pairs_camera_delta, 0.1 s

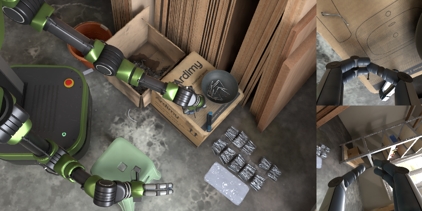R 38 304 1124, 100 -4 0, 0 -13 -99, 19, tips 0 -19 146, 12 17 147, -12 17 147. L 174 25 1509, 1 34 94, 98 -18 6, 0, tips 0 4 128, 12 -7 130, -12 -6 130. Camera 1678, 6 -36 -93

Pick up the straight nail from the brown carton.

R: grip=+1 thumb thumb_x=+0 thumb_y=+0 thumb_z=+0 index index_x=+0 index_y=+0 index_z=+0 middle middle_x=+0 middle_y=+0 middle_z=+0 | L: position x=+1 y=+1 z=+0 thumb thumb_x=+0 thumb_y=-11 thumb_z=-7 index index_x=+0 index_y=+9 index_z=-5 middle middle_x=+0 middle_y=+8 middle_z=-5
